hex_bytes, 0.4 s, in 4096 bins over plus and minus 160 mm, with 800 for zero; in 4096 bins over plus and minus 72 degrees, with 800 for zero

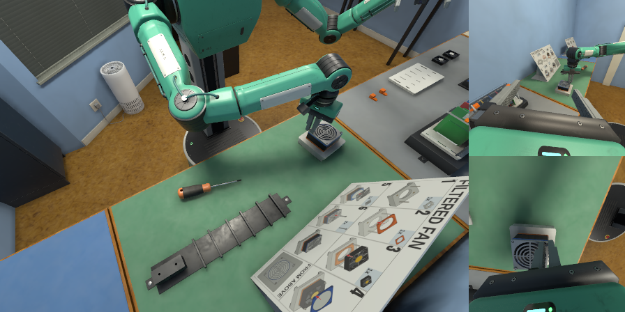R 236 550 481, 0 100 0, -78 0 63, 7. L 558 306 751, -43 18 -88, -85 23 47, 110. Base. Camera 630, -3 83 56, 100 4 0

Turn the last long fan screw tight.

8038028018077F9A41D7E800800800800800800000800800800
